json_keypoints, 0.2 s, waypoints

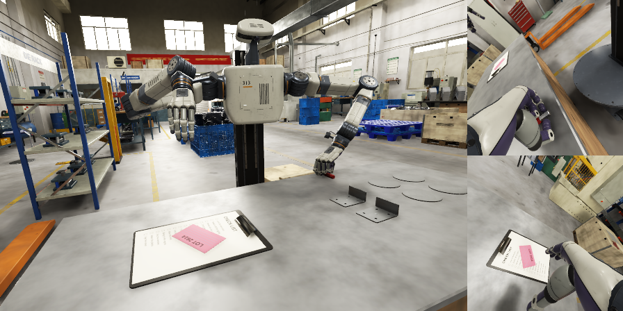R 539 -299 257, 0 0 -100, 100 0 0, 96, tips 15 -12 123, 21 106 124, 4 106 125, -13 107 122, -28 104 102. L 291 264 -4, 0 0 -100, -21 98 0, 6, tips 17 -31 107, 18 -62 108, 6 -43 75, -10 -40 66, -22 -39 59. Base. Camera 1259 -257 349, -97 12 -22, 13 99 -5
{"right": {"points": [539.4, -298.6, 376.9, 481.4, -298.6, 256.9, 597.4, -298.6, 256.9], "thumb": [14.9, -12.0, 123.1], "index": [21.1, 105.6, 124.2], "middle": [3.9, 106.3, 125.3], "ring": [-12.5, 106.7, 121.6], "little": [-28.1, 104.4, 102.2]}, "left": {"points": [290.1, 263.9, 116.1, 287.9, 277.3, -3.9, 293.4, 251.6, -3.9], "thumb": [17.1, -31.4, 106.7], "index": [17.9, -61.9, 107.8], "middle": [6.2, -43.5, 74.5], "ring": [-10.0, -40.0, 66.5], "little": [-21.7, -38.6, 59.4]}, "base": [0.0, 0.0, 0.000]}

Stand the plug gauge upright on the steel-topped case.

{"right": {"points": [539.4, -298.5, 377.0, 481.4, -298.5, 257.0, 597.4, -298.5, 256.9]}, "left": {"points": [290.1, 264.1, 115.6, 288.2, 275.7, -4.4, 293.0, 253.5, -4.4], "thumb": [18.1, -32.7, 106.7], "index": [18.9, -56.9, 107.8], "middle": [6.1, -43.9, 74.2], "ring": [-10.3, -40.1, 66.2], "little": [-21.4, -38.6, 59.6]}}
